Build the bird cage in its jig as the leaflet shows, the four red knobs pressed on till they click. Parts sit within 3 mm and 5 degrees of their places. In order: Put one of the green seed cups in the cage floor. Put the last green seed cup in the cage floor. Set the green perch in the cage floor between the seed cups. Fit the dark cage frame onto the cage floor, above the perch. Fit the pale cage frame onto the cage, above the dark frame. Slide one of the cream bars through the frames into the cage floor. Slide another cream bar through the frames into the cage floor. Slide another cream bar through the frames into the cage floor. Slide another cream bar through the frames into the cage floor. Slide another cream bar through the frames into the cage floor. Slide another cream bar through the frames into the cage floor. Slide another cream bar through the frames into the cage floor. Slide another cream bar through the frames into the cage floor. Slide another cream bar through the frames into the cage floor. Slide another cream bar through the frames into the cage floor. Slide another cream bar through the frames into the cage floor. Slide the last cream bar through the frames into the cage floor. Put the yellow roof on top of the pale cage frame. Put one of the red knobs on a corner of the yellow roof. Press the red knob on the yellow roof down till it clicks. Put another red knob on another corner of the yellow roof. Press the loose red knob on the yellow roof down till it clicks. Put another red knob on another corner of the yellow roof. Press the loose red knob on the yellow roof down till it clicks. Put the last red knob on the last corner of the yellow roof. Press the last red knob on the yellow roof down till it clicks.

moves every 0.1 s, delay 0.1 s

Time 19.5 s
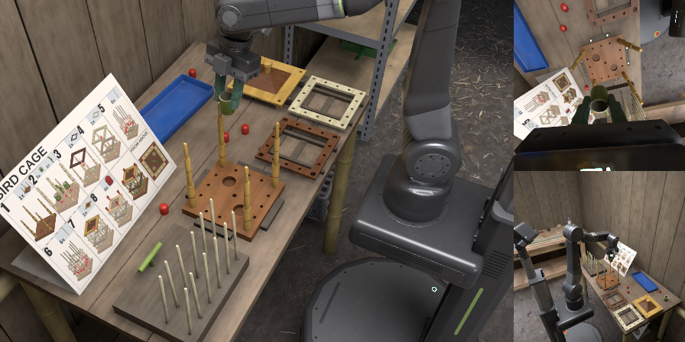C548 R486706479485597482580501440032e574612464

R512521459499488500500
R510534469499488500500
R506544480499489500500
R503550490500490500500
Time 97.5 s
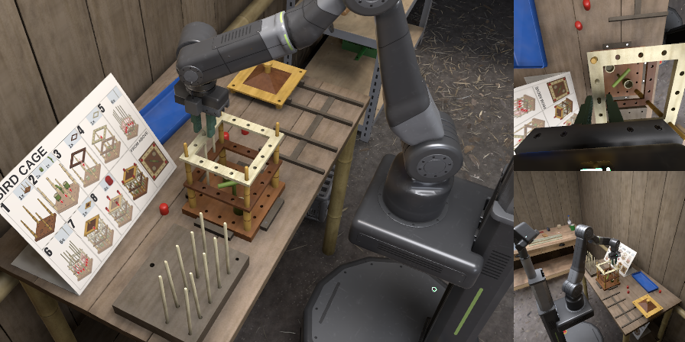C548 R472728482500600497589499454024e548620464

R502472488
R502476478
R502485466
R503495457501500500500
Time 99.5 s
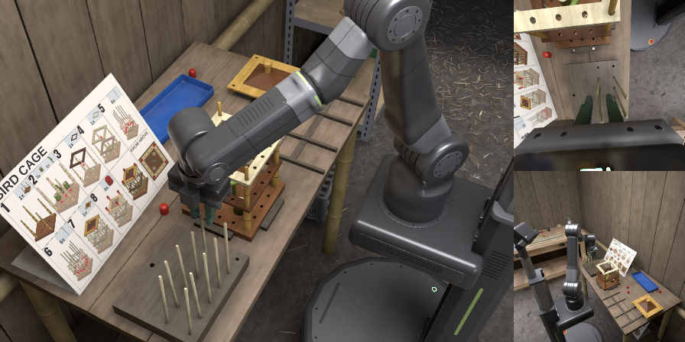C548 R475730422500600500589500454024e551621440

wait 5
R501500501500500500475
hold
hold
R501499501
hold
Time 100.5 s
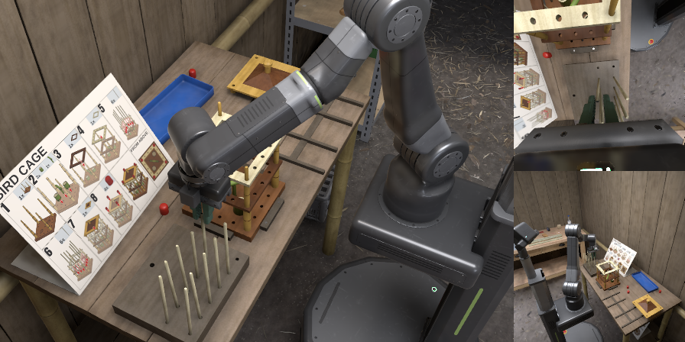C548 R475730422500600500589500454006e551621440

hold
R501496501
R501491501
R501483501
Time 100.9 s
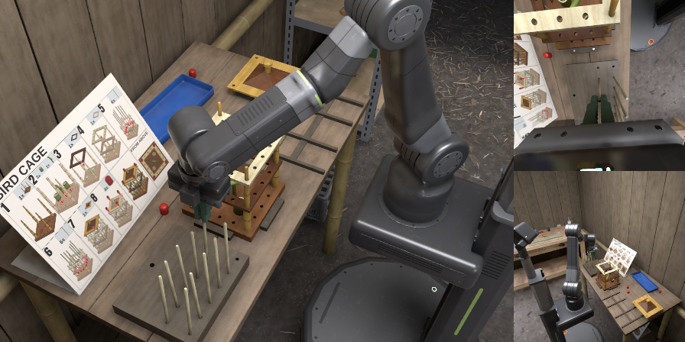C548 R475729422500600500589500454005e551621441

R501475500
R500466502
R500458505
R499452511
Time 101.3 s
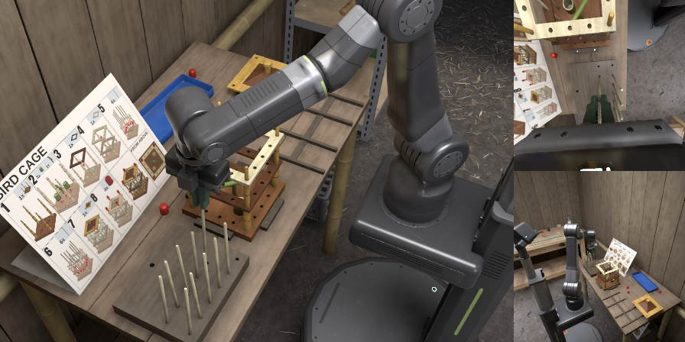C548 R474716422500600500589500454005e555619443

R499450517
R497453525
R495457533501500499500
R494462540
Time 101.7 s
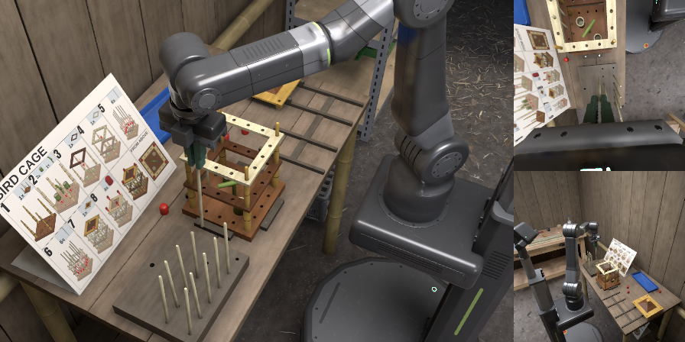C548 R473695431500600500589500454005e561616448

R494467545
R494471548
R493474548
R493475547501500499500
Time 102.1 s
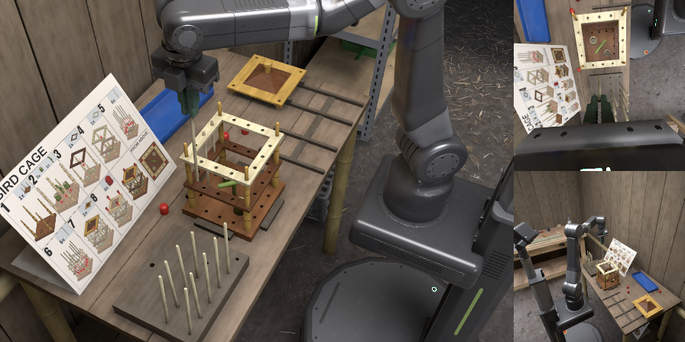C548 R470681451500600500589500454005e562615454

R494477545
R495484538
R496494528
R498503518
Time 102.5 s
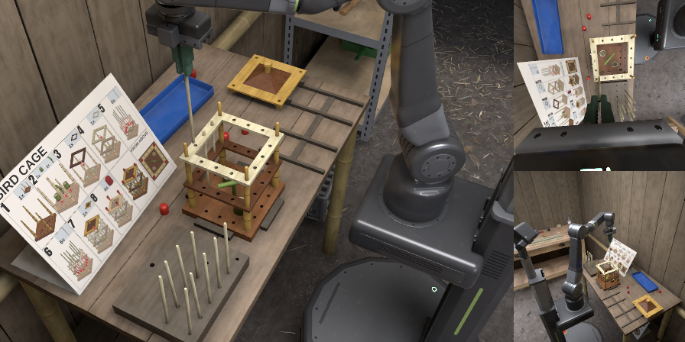C548 R467673467502600500589499454005e558616458

R500509509
R501509503
R501504500501500500500
hold
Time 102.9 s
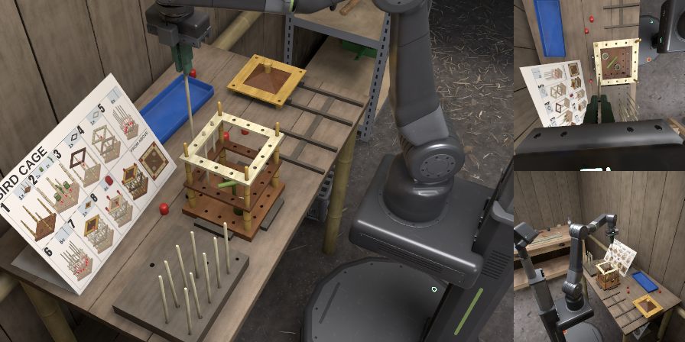C548 R466677472502600501589499454005e557616460

R502499500
hold
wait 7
R502502502
R503505504
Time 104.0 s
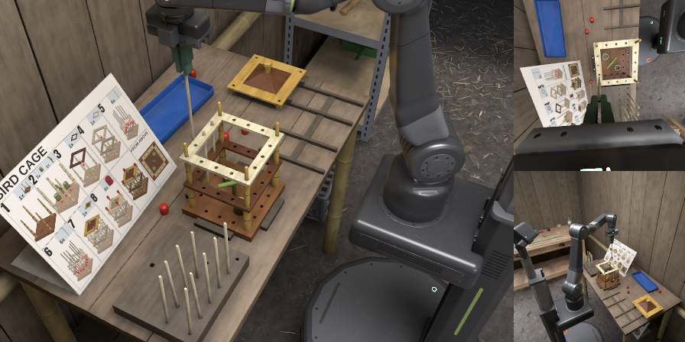C548 R466677472502600501589499454005e557616459

R504507504
R503508502
R502508501
R501508500
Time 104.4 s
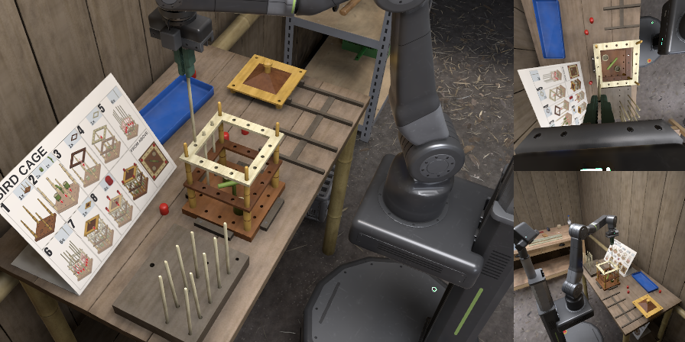C548 R467680473502600501589499454005e558616460

R501509500
R501513500
R501520500
R501527500
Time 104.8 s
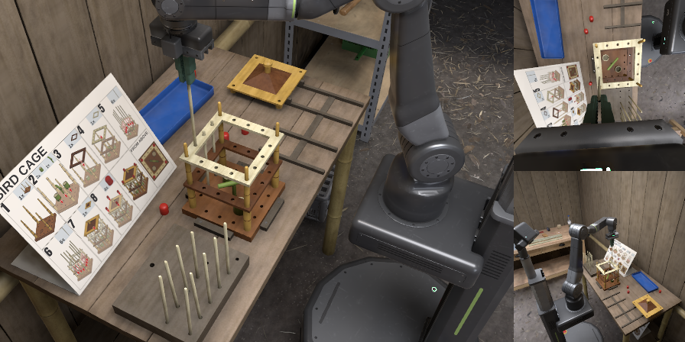C548 R467685473502600501589499454005e557616460

R502532500
R502532500
R501527500
R501521501
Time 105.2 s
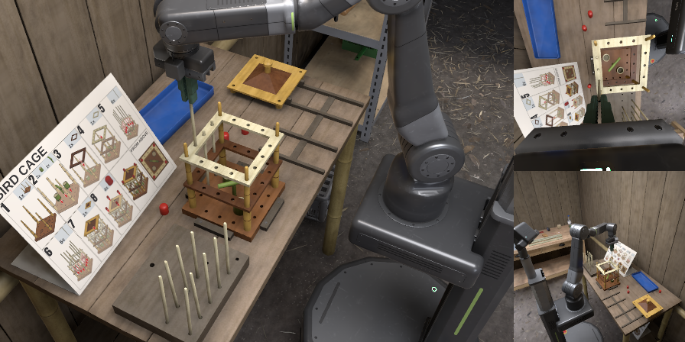C548 R467698473502600501589499454005e555617460

R501519501
R501519500
R501525500
R501531500
